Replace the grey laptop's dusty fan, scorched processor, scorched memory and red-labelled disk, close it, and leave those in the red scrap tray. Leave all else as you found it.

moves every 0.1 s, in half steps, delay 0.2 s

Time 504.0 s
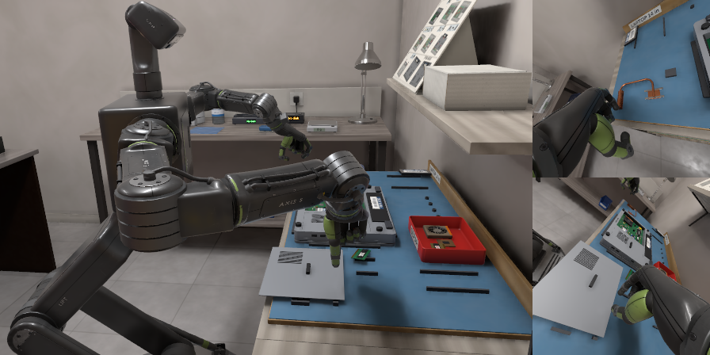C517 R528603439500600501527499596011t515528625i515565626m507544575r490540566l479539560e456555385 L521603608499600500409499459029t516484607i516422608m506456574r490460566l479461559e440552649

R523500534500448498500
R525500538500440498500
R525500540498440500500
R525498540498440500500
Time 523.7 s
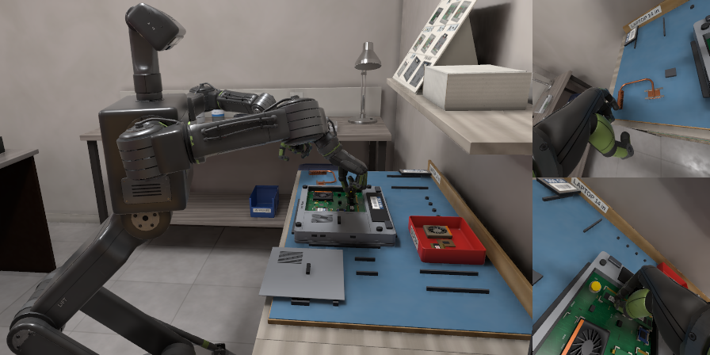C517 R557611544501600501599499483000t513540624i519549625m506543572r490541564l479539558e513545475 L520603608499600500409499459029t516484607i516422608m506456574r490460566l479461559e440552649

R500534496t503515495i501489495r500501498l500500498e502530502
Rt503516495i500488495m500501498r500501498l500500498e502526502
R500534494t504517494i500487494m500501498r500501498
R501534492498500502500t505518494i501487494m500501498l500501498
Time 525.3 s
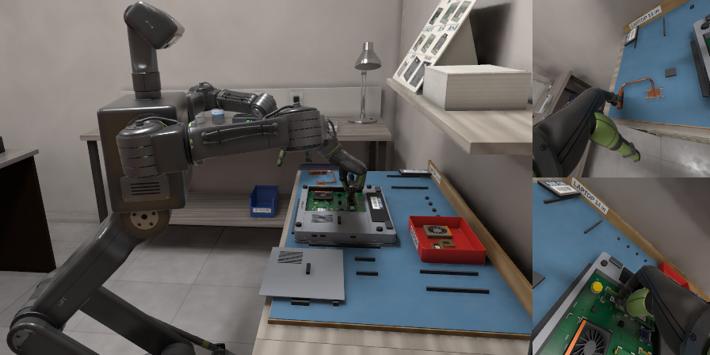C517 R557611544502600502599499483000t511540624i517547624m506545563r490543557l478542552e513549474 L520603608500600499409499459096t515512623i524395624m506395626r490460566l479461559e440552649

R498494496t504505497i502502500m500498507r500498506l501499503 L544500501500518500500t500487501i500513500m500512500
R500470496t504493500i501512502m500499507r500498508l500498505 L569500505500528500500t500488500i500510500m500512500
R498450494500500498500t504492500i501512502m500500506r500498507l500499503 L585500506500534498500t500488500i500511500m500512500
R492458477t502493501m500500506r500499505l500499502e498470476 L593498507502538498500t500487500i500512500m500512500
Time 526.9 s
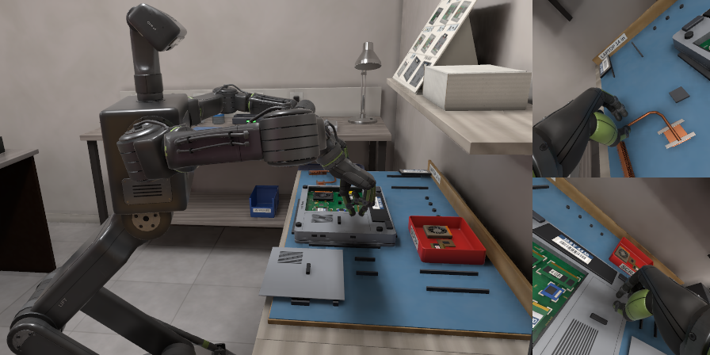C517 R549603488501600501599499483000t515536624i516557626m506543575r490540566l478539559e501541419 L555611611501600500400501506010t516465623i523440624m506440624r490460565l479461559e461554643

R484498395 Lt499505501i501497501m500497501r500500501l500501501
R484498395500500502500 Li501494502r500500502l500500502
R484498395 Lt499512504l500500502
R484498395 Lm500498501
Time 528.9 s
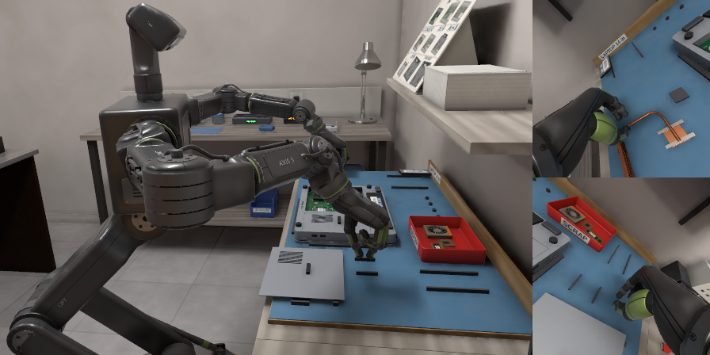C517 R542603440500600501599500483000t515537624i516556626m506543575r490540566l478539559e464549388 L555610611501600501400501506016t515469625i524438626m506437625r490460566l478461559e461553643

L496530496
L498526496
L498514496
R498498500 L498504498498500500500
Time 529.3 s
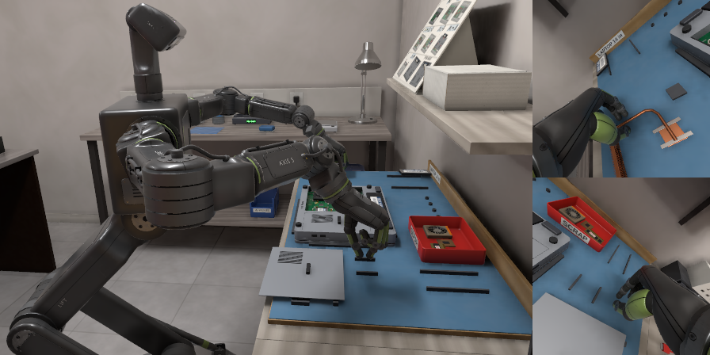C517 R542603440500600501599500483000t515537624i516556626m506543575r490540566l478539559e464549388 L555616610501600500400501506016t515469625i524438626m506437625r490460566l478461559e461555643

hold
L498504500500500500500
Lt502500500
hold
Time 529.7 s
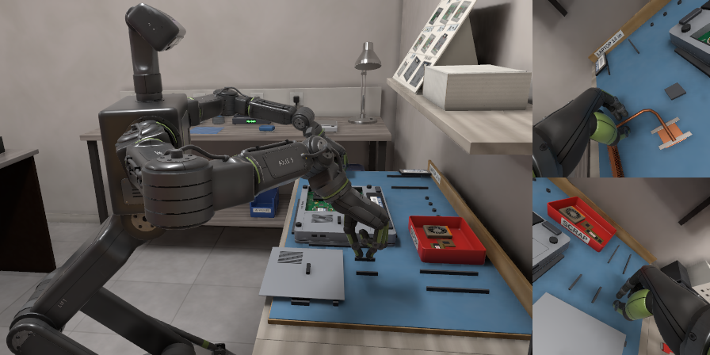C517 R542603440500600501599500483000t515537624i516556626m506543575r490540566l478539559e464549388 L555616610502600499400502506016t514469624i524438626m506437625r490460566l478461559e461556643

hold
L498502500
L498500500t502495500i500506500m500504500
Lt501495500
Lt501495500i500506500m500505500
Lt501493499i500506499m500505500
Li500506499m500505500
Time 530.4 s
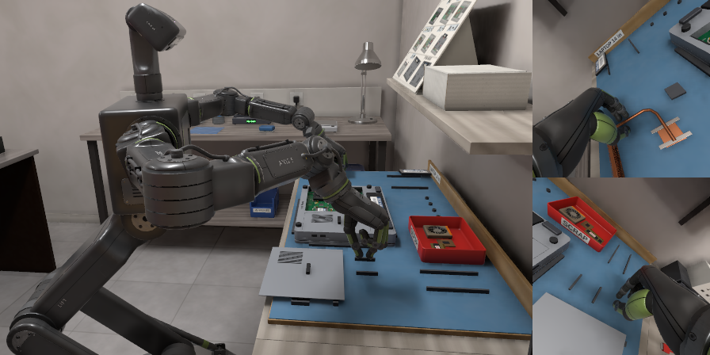C517 R542603440500600501599500483000t515537624i516556626m506543575r490540566l478539559e464549388 L555616610501600499400501506010t514467625i524443626m506441625r490460566l478461559e461556643

Lt501494500i500505500m500505500
Lt500499500i499500500m500505500
Lt501491497i499503498m500502498r500500499
Lt502483493i498507496m500505496r500500497l500500497
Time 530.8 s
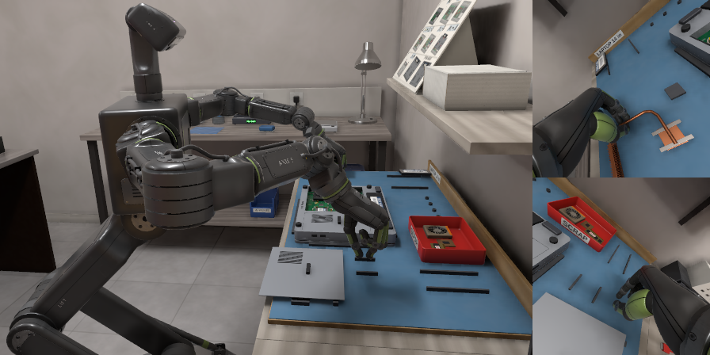C517 R542603440500600501599500483000t515537624i516556626m506543575r490540566l478539559e464549388 L555616610501600499400502506004t515465625i524447626m506446625r490460566l478461559e461556643

Lt503476491i498510496m499508495l501500497
Lt503479491r500500497
Li497510496r500500497l501499498
Ll501499498
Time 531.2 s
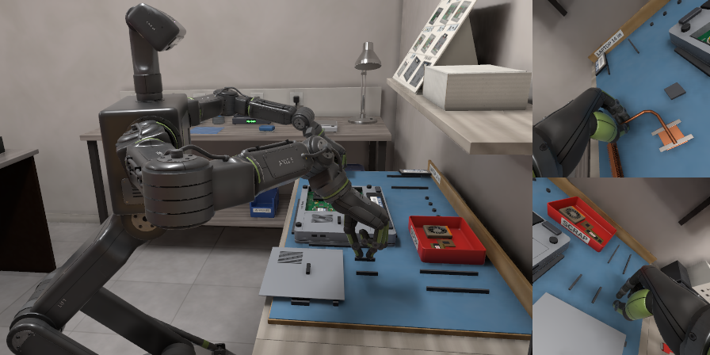C517 R542603440500600501599500483000t515537624i516556626m506543575r490540566l478539559e464549388 L555616610501600499400501506001t515463624i524447625m506446625r490460563l478461557e461556643

Lt502480492r500500497l500500498
Li498511496r500500497l500500498
L498496500
L498480500r500499498l500499498
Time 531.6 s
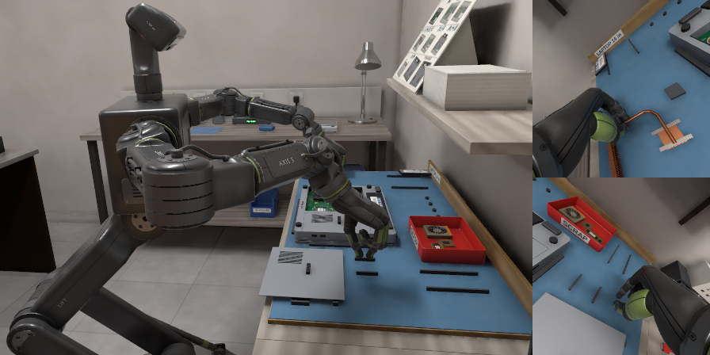C517 R542603440500600501599500483000t515537624i516556626m506543575r490540566l478539559e464549388 L555616610501600499400502506001t515463624i523447625m506447625r490460561l479460555e461556643

L498460500
L498434500
L498420494r500499498l500499499
L496428468498502500500e508474495
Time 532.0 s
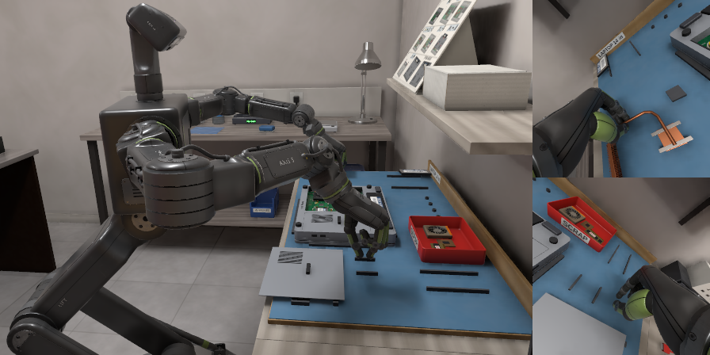C517 R542603441500600501599500483000t515537624i516556626m506543575r490540566l478539559e464549388 L555613610502600499400502506001t514463624i523447626m506447625r490459558l478459552e460555643

L494446440e517478491
L492470416498504500500r499498499e525482486
Re500496500 L491490400498506500500
L488496393496506500500
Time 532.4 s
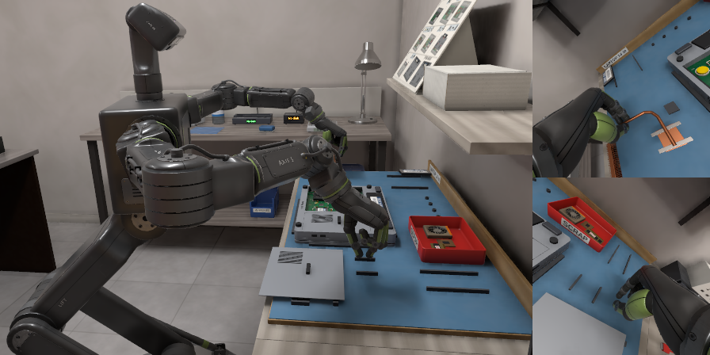C517 R542603441500600501599500483000t515537624i516556626m506543575r490540566l478539559e464549388 L554598603502600498400502507001t514463624i523448625m506447625r490458556l478458551e461550642

L488496391496506500500
L488498391496506500500
L488496391496506500500
L488496393496506500500
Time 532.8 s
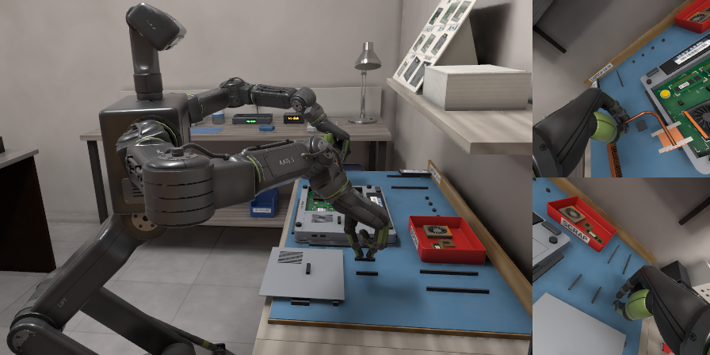C517 R542603440500600501599500483000t515537624i516556626m506543575r490540566l478539559e465549388 L552597580501600496401502512001t514463624i523448625m506447625r490457556l478458551e470548637

L488500397496506500500e553490452
L488520415496504500500
L489538437
L493548466498502500500
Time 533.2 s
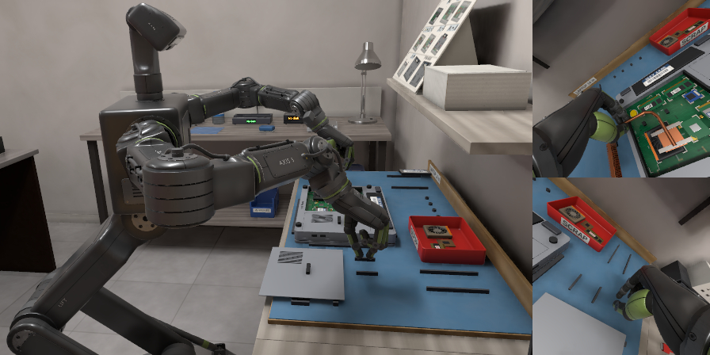C517 R542603440500600501599500483000t515537624i516556626m506543575r490540566l478539559e464549388 L549598554500600493401501516001t514463624i523448625m506447625r490457556l478458551e483547626

L497546490
L498526502
hold
hold
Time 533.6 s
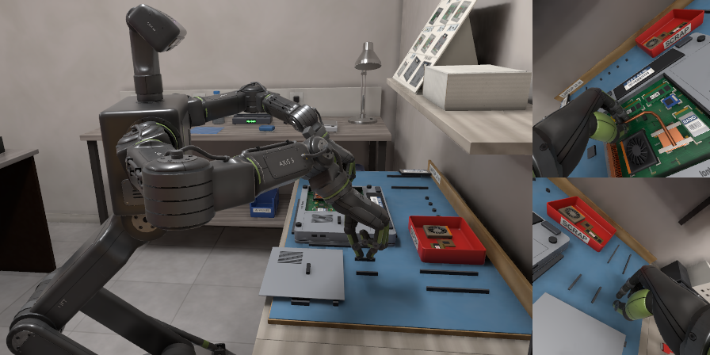C517 R542603440500600501599500483000t515537624i516556626m506543575r490540566l478539559e464549388 L548607547500600492402501517001t514463624i523448625m506447625r490457556l478458551e486551623

hold
hold
hold
hold
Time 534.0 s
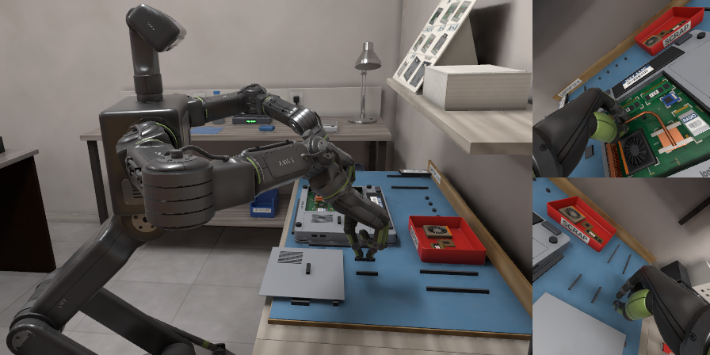C517 R542603440500600501599500483000t515537624i516556626m506543575r490540566l478539559e464549388 L548608547500600492402501517001t514463624i523448625m506447625r490457556l478458551e486552624

L500498504
hold
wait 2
L498508500500494502500
L500518500498490504500
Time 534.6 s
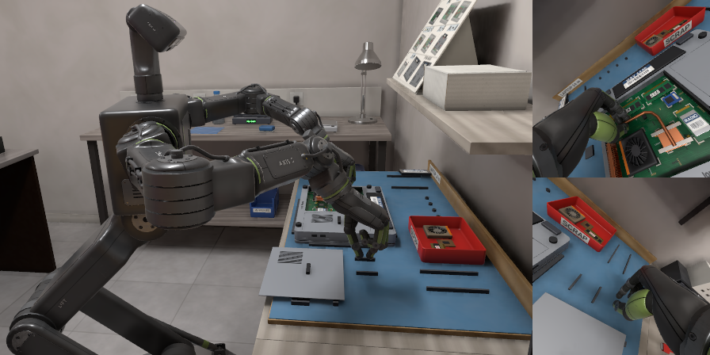C517 R542603440500600501599500483000t515537624i516556626m506543575r490540566l478539559e464549388 L548608548500600492402501517001t514463624i523448625m506447625r490457556l478458551e486552624

L500520500
L500512502500496502500
L498506502500498500500
hold
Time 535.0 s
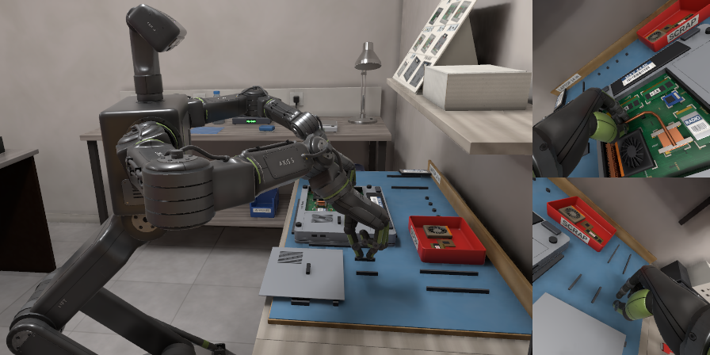C517 R542603440500600501599500483000t515537624i516556626m506543575r490540566l478539559e464549388 L549612548498600491401499512001t514463624i523448625m506446625r490457556l478458551e487554622

hold
L498502504
L496502506
L494504506
L493504509
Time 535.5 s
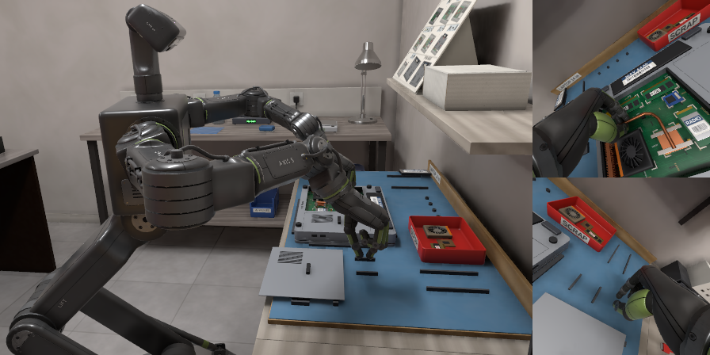C517 R542603440500600501599500483000t515537624i516556626m506543575r490540566l478539559e464549388 L549612548499600491401500512001t514463624i523448625m506446625r490457556l478458551e487554623

hold
Lt502481493i498511495
hold
hold
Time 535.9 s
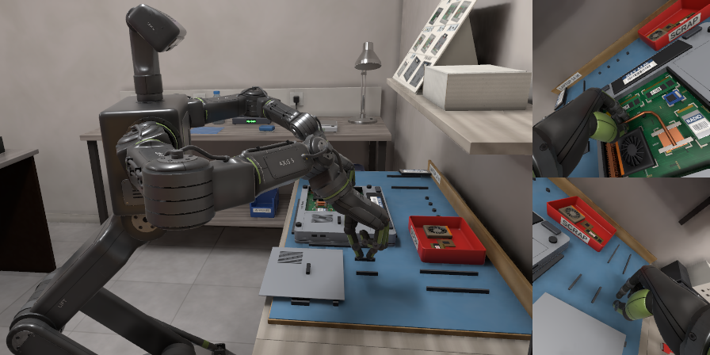C517 R542603440500600501599500483000t515537624i516556626m506543575r490540566l478539559e464549388 L548612548499600491401500512001t514462624i523447626m506446625r490457556l478458551e487554623

L498498502500500500500
hold
hold
hold
L498498502
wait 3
Lt501486495i498508497m500506497
Lt500496499i499502499m500502499
Lt500501500i500499500m500499500
Lt500503500i500497500m500497500
Lt500504500i500496500m500496500
hold
hold
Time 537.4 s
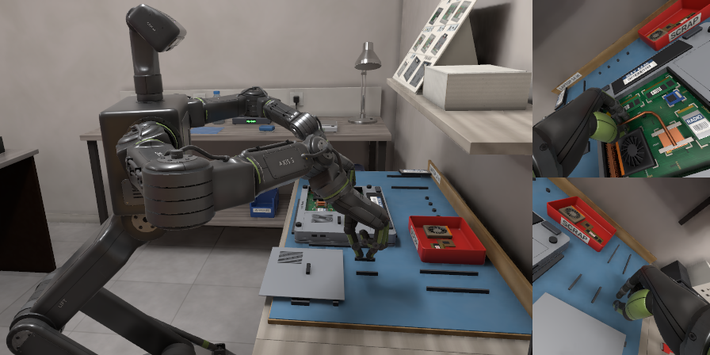C517 R542603440500600501599500483000t515537624i516556626m506543575r490540566l478539559e464549388 L548612548499600491401500512005t514465624i524446626m506445625r490457556l478458551e487554623

hold
Lt500503500
hold
Lt499504500
hold
Lt499504501
L496494500500502500500t500506501i500496500m500497500r500502502l500501502
L492484503500508500500t500507502m500496501r500501504l501502503
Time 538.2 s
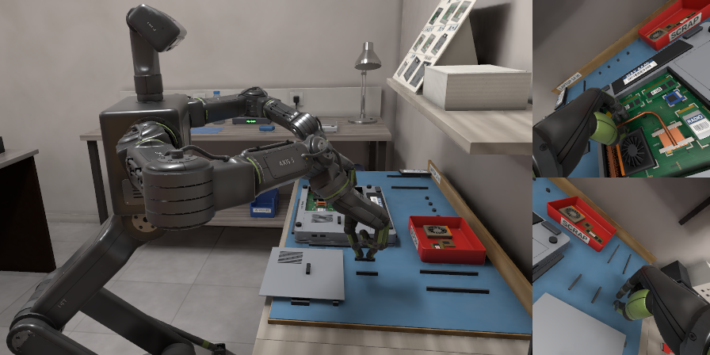C517 R542603440500600501599500483000t515537624i516556626m506543575r490540566l478539559e464549388 L548612549499600491401500512009t514466623i524443625m506442625r490457556l478458551e487554623

L488474505500516500500t500514501i500491500m500491500r500502507l501502506
L486480505502532498500t501528500i500481500m500481500l500500504
L486490503504548496500t501531499i500471500m500471500r500500504l500500503
L484496503504558496500t501523500i500472500m500473500r500500502l500500502
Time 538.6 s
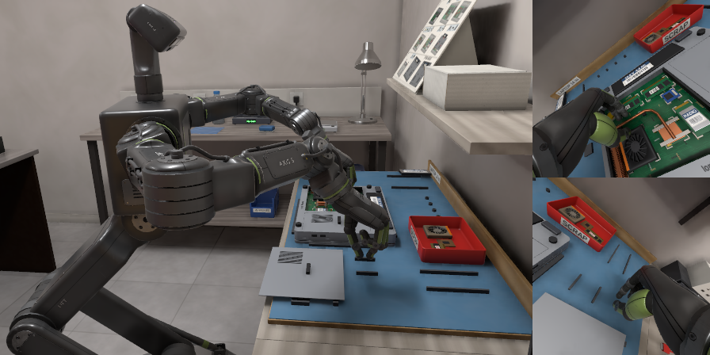C517 R542603440500600501599500483000t515537624i516556626m506543575r490540566l478539559e464549388 L547609549498600492402500521025t514475625i524436625m506435625r490459561l479460556e485553625

L482496501504564496500t500511500r500500502
L480494501504566496500r500500502
L480494503504566498500r500500502l501500501
L480496503504566498500t500499500r500501501
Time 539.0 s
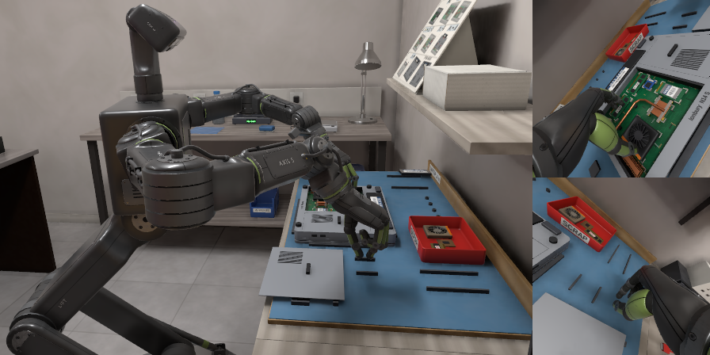C517 R542603440500600501599500483000t515537624i516556626m506543575r490540566l478539559e464549388 L544608549499600495421502562082t515502624i524405626m506406625r490459564l478460558e481553629

L480496501504568498500
L480496499504568498500l500501501e515510487
L480496499504568500500
L480494501506566500500
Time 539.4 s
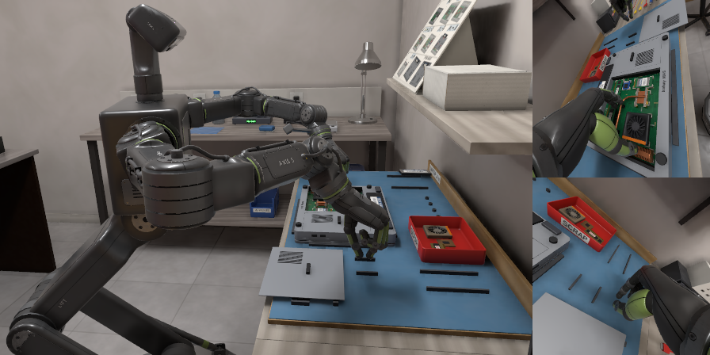C517 R542603440500600501599500483000t515537624i516556626m506543575r490540566l478539559e464549388 L539607550500600499466501594082t515502624i524405626m506405625r490460566l479461559e482555628

L482494501504562500500
L486496501502548500500
L490498501502532500500
L494498502502516500500
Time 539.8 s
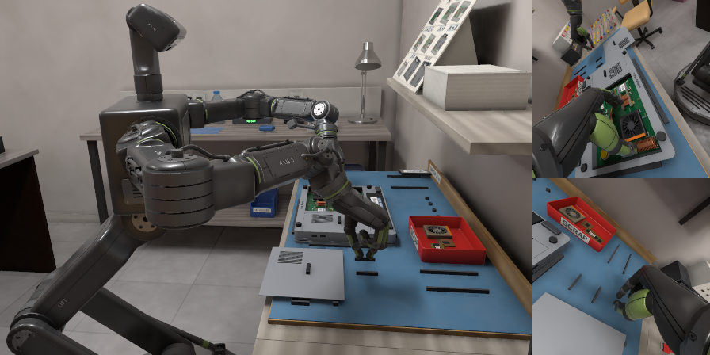C517 R542603440500600501599500483000t515537624i516556626m506543575r490540566l478539559e464549388 L536606550500600502510498599082t515501624i524405626m506405625r490460566l478461560e487558623

hold
hold
L498500500
L500510498
L504520498500498500500
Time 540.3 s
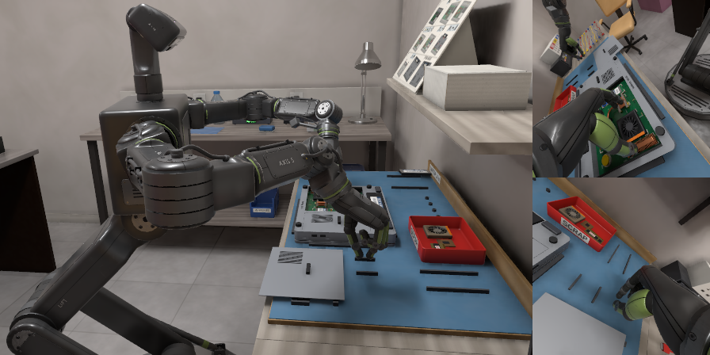C517 R542603440500600501599500483000t515537624i516556626m506543575r490540566l478539559e464549388 L535606550500600503518497598082t515501624i524405626m506405625r490460566l478461560e488558622

L502520500
L500516500
L498516502
L498520502e502502498
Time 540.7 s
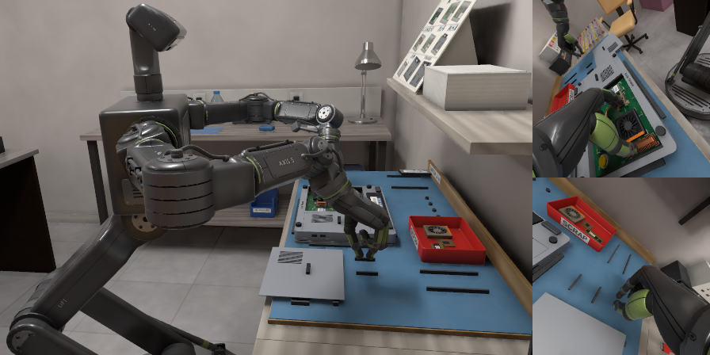C517 R542603440500600501599500483000t515537624i516556626m506543575r490540566l478539559e464549388 L536609549500600502517498599081t515501624i524405626m506405625r490460566l478461560e488560621

L498526504m500498501
L498530504
Lm500497502
Lm500496503
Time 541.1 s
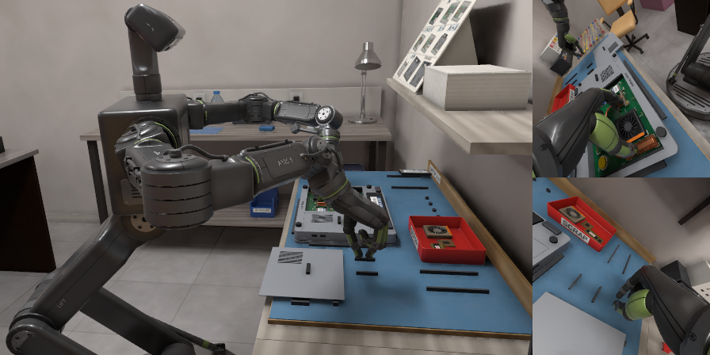C517 R541603440501600501599500483000t515537624i516556626m506543575r490540566l478539559e464549388 L536610549501600502517498599082t515503624i524405626m507407624r490460566l478461560e488560621

Lm500495503
Lt499497501
Ri500501500 L498530506502500502500m499494502
Rt499495502i499508502 Lt499496501m499493502
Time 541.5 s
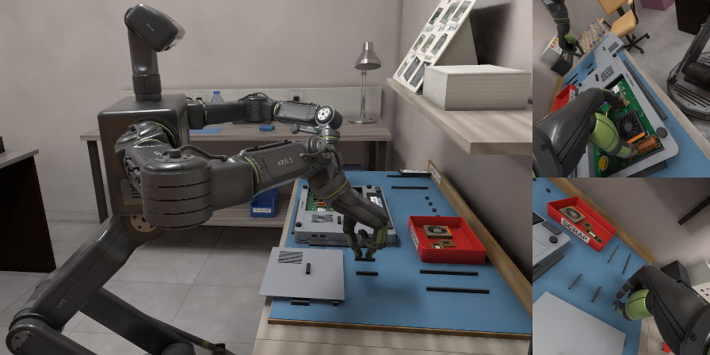C517 R541603440501600501599500483000t515537624i516556626m506543575r490540566l478539559e464549388 L536610548502600501516499599082t516503624i524405626m507407624r490460566l478461560e488560621

Rt499480504i498524503
Rt500464502i499538501 L499530508m499492502
Rt501459497i500539496 Lt498495501m499491502
Rt501469495i501526495 Lt498496500
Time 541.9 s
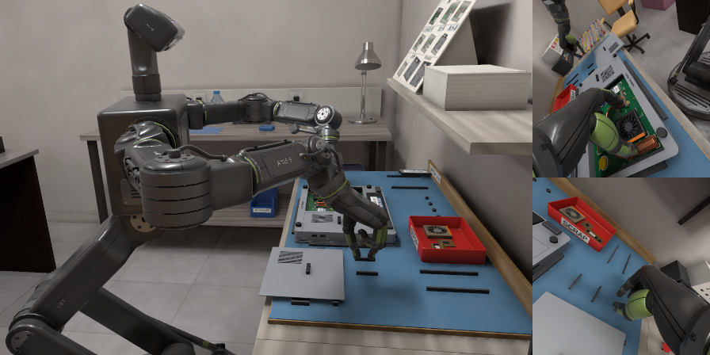C517 R541603440501600501599499483018t514525627i514572628m506544575r490540566l478539559e464549388 L536610548502600501516499599082t516503625i524405626m507407625r490460566l478461560e488560622

Lm498491501
Lt498496500m498491501
Lm498491501
Ri500504499 Lm499490501
